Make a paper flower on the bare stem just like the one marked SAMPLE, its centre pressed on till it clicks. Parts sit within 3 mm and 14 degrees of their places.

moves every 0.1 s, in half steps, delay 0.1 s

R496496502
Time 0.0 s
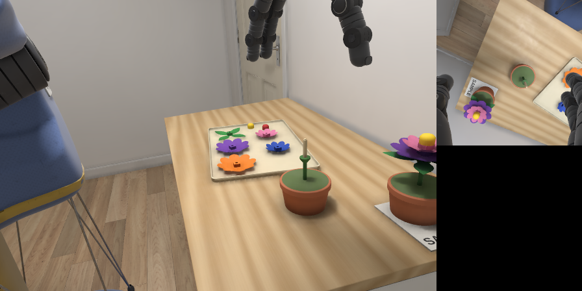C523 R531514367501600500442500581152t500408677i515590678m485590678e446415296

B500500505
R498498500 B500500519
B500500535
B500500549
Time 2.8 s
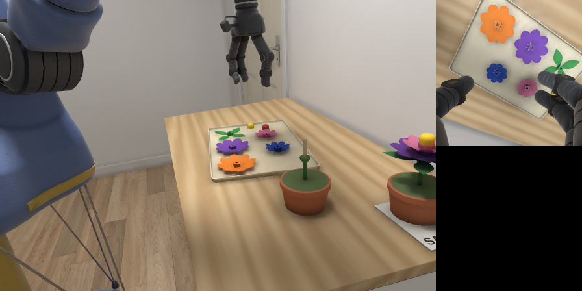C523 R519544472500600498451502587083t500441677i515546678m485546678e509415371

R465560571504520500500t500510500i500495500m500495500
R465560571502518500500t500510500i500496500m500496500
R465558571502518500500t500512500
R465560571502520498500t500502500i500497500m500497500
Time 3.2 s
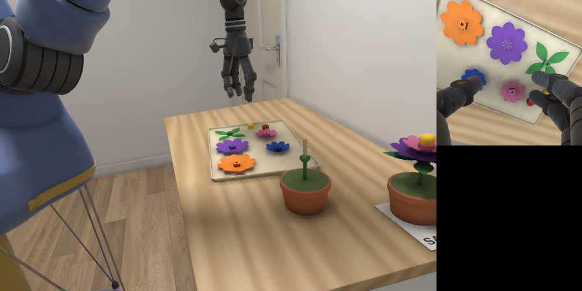C523 R512558488500600498465502594064t500453677i515540678m485540678e516417393

R465560569504520498500t500511498i500489498m500489498
R467558569504518500500t500504500i500499500m500499500
R469554565504516500500t500512498i500493499m500493499e538550576
R472548557502514500500t500500501i500505501m500505501e551572556
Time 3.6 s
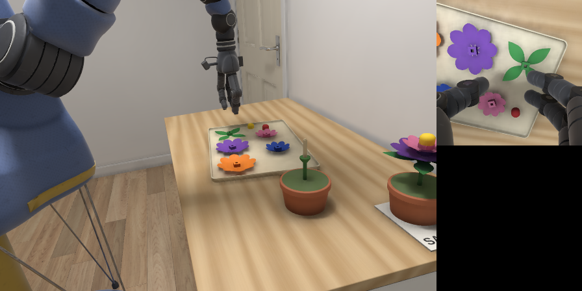C523 R505572503500600499478501598051t500461676i515535677m485535677e521423415

R480534540502512500500e545566533
R488518523e529544515
R491506511e518524504
hold
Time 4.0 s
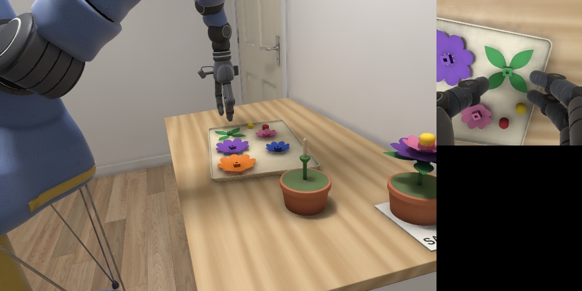C523 R502577509500600499483501599055t500460677i515538678m485538678e527432421

hold
R500496500500502500500
hold
R498498500
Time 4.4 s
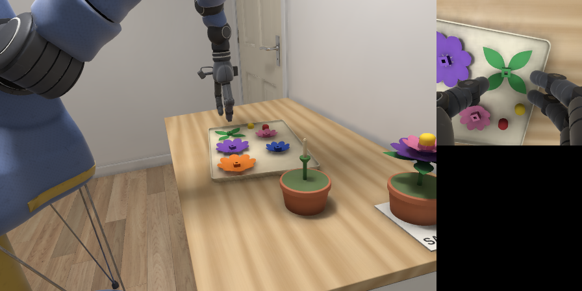C523 R502577509500600500484500599055t500460677i515538678m485538678e527432421

hold
hold
R496496500
R494494499
hold
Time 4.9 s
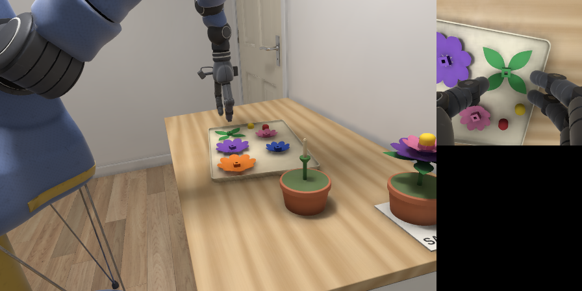C523 R501577509500600500484500599055t500460677i515538678m485538678e527432421

hold
hold
R498508502e512518499
R498522502e524538502
R500538502500502500500e531554507
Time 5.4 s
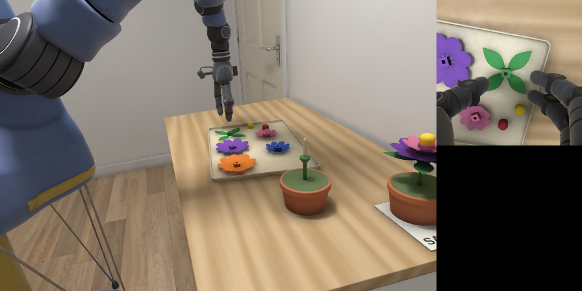C523 R501579509500600500484500599055t500460677i515538678m485538678e529435421

R500550504500504500500e529552515
R500548502e520540518
R498538502
R496528500
